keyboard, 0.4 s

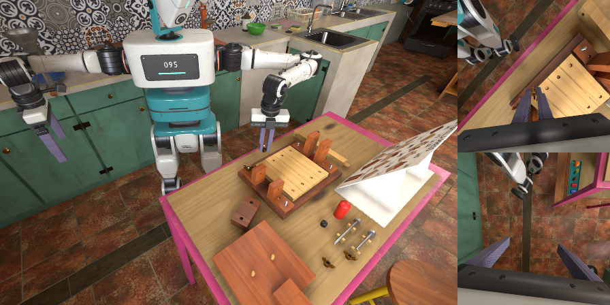R -576 504 571, 0 100 0, 50 0 -87, 128. L 147 566 641, 0 100 0, 100 0 -3, 16. Base. Camera 678, 1 68 73, 100 -1 0

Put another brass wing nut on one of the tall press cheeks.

L> d81 w47 q30 x16
